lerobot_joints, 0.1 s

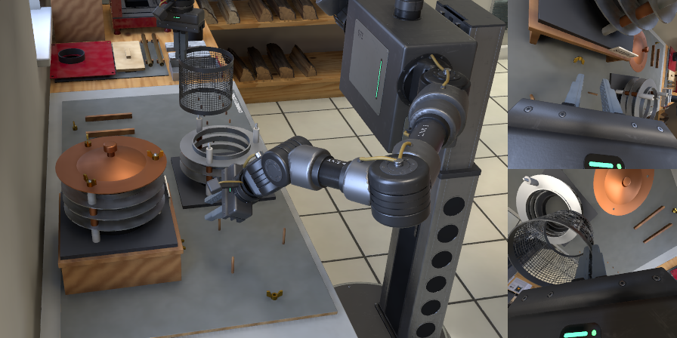R joints 133 17 -125 88 -72 41 -85, 560 -199 323, 1 -1 -100, 87 -50 1, 2. L joints 90 58 -100 119 -36 -12 -37, 555 225 138, 47 -52 -71, -14 -84 52, 30. Torso joints 722. Base. Camera 770 1452 1019, -21 -82 -53, -97 22 3
{"right_j1.pos": 132.8, "right_j2.pos": 16.8, "right_j3.pos": -125.3, "right_j4.pos": 88.0, "right_j5.pos": -71.5, "right_j6.pos": 40.7, "right_j7.pos": -85.3, "right_grip.pos": 2, "left_j1.pos": 89.8, "left_j2.pos": 58.4, "left_j3.pos": -100.2, "left_j4.pos": 118.5, "left_j5.pos": -36.2, "left_j6.pos": -11.9, "left_j7.pos": -37.0, "left_grip.pos": 27, "t1.pos": 721.9, "forward.pos": 0.0, "left.pos": 0.0, "turn_left.pos": 0.0}

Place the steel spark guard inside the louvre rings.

{"right_j1.pos": 131.8, "right_j2.pos": 12.7, "right_j3.pos": -120.2, "right_j4.pos": 89.8, "right_j5.pos": -71.0, "right_j6.pos": 40.5, "right_j7.pos": -77.5, "right_grip.pos": 0, "left_j1.pos": 89.9, "left_j2.pos": 58.3, "left_j3.pos": -100.2, "left_j4.pos": 118.6, "left_j5.pos": -36.3, "left_j6.pos": -12.0, "left_j7.pos": -36.9, "left_grip.pos": 27, "t1.pos": 721.4, "forward.pos": 0.0, "left.pos": 0.0, "turn_left.pos": 0.0}
